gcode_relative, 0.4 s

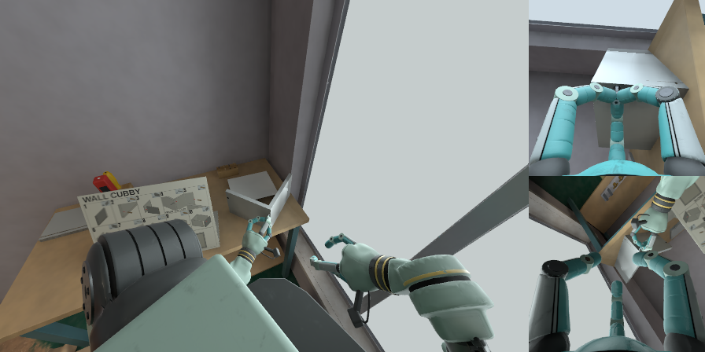R 341 96 1041, 11 61 -78, 2 79 62, 50, tips 0 -33 147, 28 17 146, -28 17 146. L 381 357 910, 93 36 3, 22 -51 -83, 2, tips 0 9 131, 8 -5 132, -8 -4 131. Base. Head 46 41. Camera 82 62 1506, 52 54 -66, 72 -70 0

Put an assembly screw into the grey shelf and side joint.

T2 G91 G1 X0.0 Y0.0 Z0.0 A0.0 B0.0 C0.0 S3.8
T2 M100 (thumb) 0.0 4.6 2.0
T2 M100 (index) 6.4 -2.5 2.9
T2 M100 (middle) -6.6 -3.3 3.9
